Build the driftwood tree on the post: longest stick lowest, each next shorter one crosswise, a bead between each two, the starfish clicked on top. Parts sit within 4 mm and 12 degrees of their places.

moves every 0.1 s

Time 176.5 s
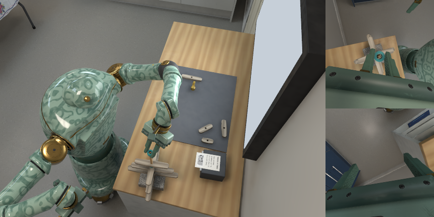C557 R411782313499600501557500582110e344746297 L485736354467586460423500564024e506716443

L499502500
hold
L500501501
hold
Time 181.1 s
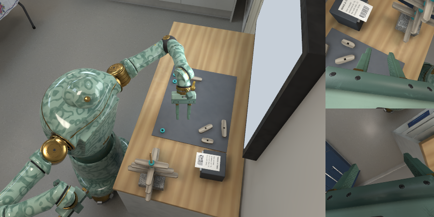C557 R411782313499600501557500582110e344746297 L524764412502580440400500496040e506741513

L518508542498482500500
L517508542498482500500
L516509543499482499500
L515509543499481499500
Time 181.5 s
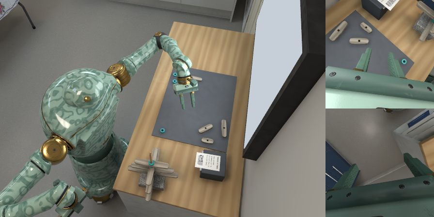C557 R411782313499600501557500582110e344746297 L532768430519578441405500470040e495747527

L514509543498481499500
L514509544498482499500
L512509545499482499500
L511509545499481499500
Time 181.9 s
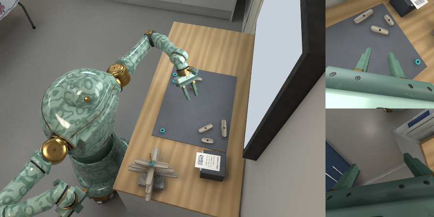C557 R411782313499600501557500582110e344746297 L538772449536576446417500445040e481753537

L510509545499481498500e468513517
L508509545499482498500e469514513
L507509545499482498500e469514511
L507509546499481498500
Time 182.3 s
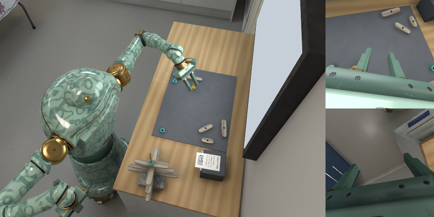C557 R411782313499600501557500582110e344746297 L542776466550574454432500426040e467759543

L505509546499481498500
L503509546499481498500
L502510546499481498500
L502511547500482498500e472510503
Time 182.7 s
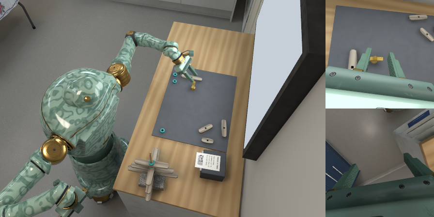C557 R411782313499600501557500582110e344746297 L544781488564571471459499409040e453762546

L502517545500485498500e473513501
L501523540500488498500
L500525527500493499500
L499521514500497500500
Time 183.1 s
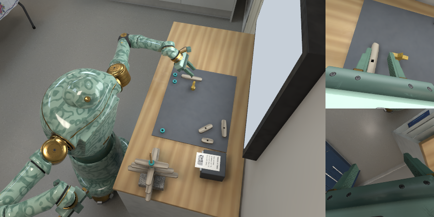C557 R411782313499600501557500582110e344746297 L545789505570569482475500403040e443766546

L499513506
hold
hold
hold
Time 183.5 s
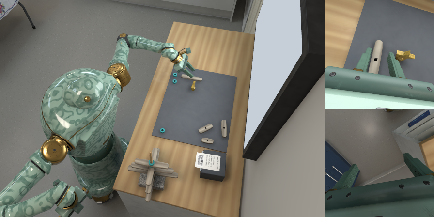C557 R411782313499600501557500582110e344746297 L545793506570570483476500403040e442767546

L500513501500501500500
L500525503500502500500e495507499
L500526503500502500500e496510498
L499520501
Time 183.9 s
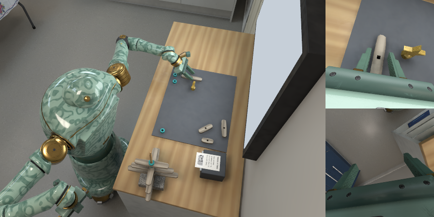C557 R411782313499600501557500582110e344746297 L545802507569570481474500404040e441769546

L499512500
hold
hold
hold
L500499500500500500460
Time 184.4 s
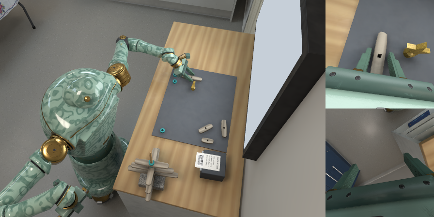C557 R411782313499600501557500582110e344746297 L545804507569570481474500404040e440770546

hold
hold
hold
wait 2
L500485499
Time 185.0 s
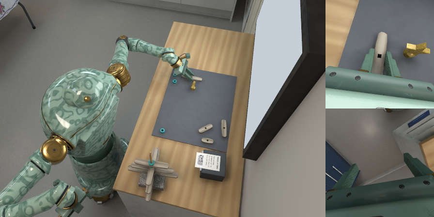C557 R411782313499600501557500582110e344746297 L545804507569570481474500404027e440770546

L500469497
L500456492500502500500e510488502
L502449486500505499500e517489501
L503450477500509500500e523489501
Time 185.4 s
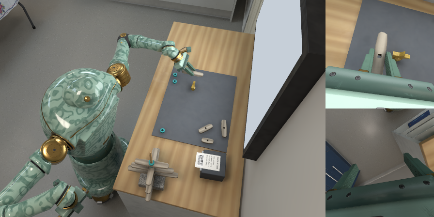C557 R411782313499600501557500582110e344746297 L545787504569570479471500404027e444766547

L503454467500512500500e529487500
L504462457500514500500e536487497
L503469450500515500500e539487495
L502474446499515500500e540487492
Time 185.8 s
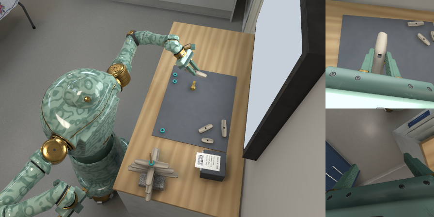C557 R411782313499600501557500582110e344746296 L546770486563570466453500412027e459760545

L500475445499515499500e539487490
L497476445500516499500e539487487
L494476445500516500500
L492476446499515500500
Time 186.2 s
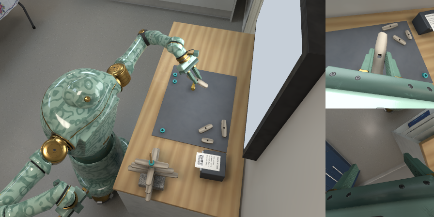C557 R411782313499600501557500582110e344746296 L545760463554570453434501425027e476754540

L489476447499515500500
L486476447499516500500
L484476448499516500500
L482476449499515500500e530481472
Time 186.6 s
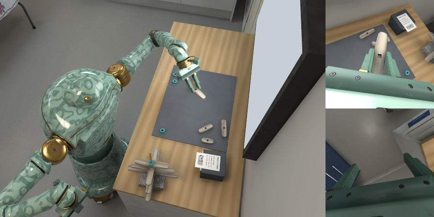C557 R411782313499600501557500582110e344746296 L540751443543570443420500440027e492747530

L480476449499515500500e528479471
Re499497501 L478477450500516500500e526479469
L476478451500516500500e523480468
L474477452499515500500e522481465
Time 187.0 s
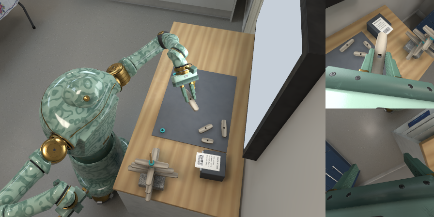C557 R411782313499600501557500582110e344745297 L530740418527570434407500462027e503738516

L472476452499515499500e520481462
L470477453499515499500e517481462
L469479454499515500500
L468482454499516500500
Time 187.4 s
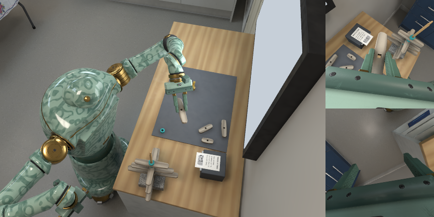C557 R411782313499600501557500582110e344745297 L518731398512570429401500484027e511729499

L467486453499516500500
L467491452499515500500
L466494452499515500500
L466499452499513500500
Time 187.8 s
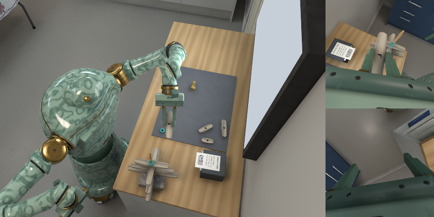C557 R411782313499600501557500582110e344745297 L503726378495570429400500507027e515724479

L467502453499510500500
L469504456500506500500
L472505461500503500500
L480508471499501500500
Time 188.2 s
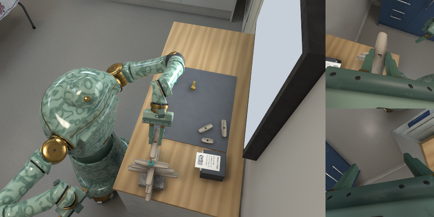C557 R411782313499600501557500582110e344745297 L491728360488570430402500517027e514722460

L488510483
L495507493
hold
hold
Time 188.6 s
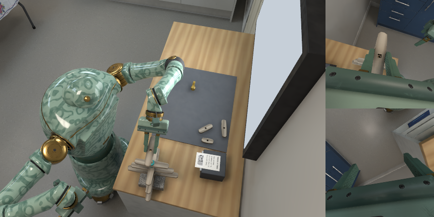C557 R411782313499600501557500582110e344745297 L486731354487569429402500518027e513723456

hold
hold
L499502500
L498504499
L498508499e501501501
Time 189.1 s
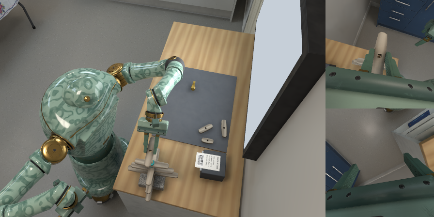C557 R411782313499600501557500582110e344745297 L486732353487569429402500518027e513723456

L499511500
L499508501
L500503500
L500501500
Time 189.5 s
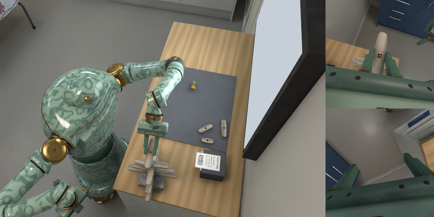C557 R411782313499600501557500582110e344745297 L486735353487569429402500518027e514724456

hold
L499501501
L499502501
hold
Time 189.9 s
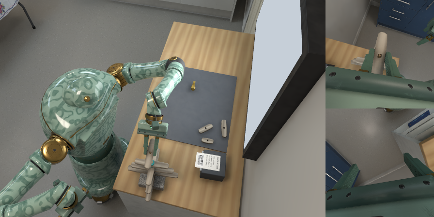C557 R411782313499600501557500582110e344745297 L486736353487569429402500518027e514724456

hold
hold
L499516500
L499533500
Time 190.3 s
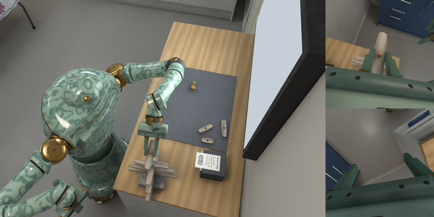C557 R411782313499600501557500582110e344745297 L486741353488569429402500517027e515726457

L500542500
L500540501
L499532501
L499522501
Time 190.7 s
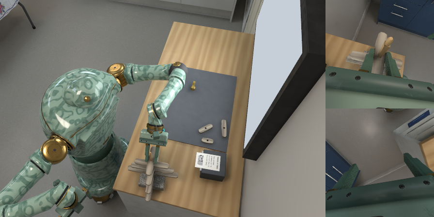C557 R411782313499600501557500582110e344745297 L486756353487569429402500518027e518735458

L499511500
hold
hold
L500500500500500500513
hold
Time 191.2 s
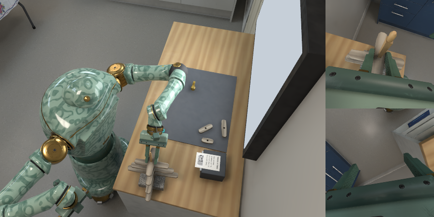C557 R411782313499600501557500582110e344745297 L486758353488569429402500517035e518736458

hold
L499500501
hold
hold
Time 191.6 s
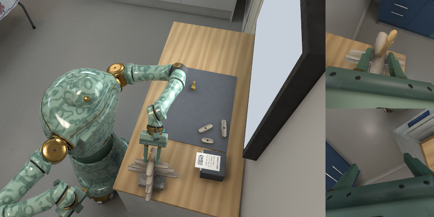C557 R411782313499600501557500582110e344745297 L486758353488569429402500518040e518736458

hold
L502491512
L505482525
L510479537
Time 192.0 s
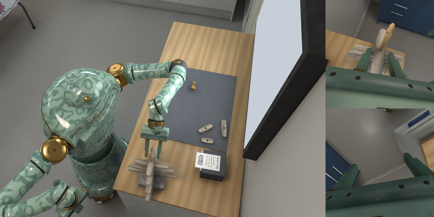C557 R411782313499600501557500582110e344745297 L488754360488569429402500517040e518735463

L514481543501500500500
L519487547502499500500
L523492549502498500500
L526496550503497500500
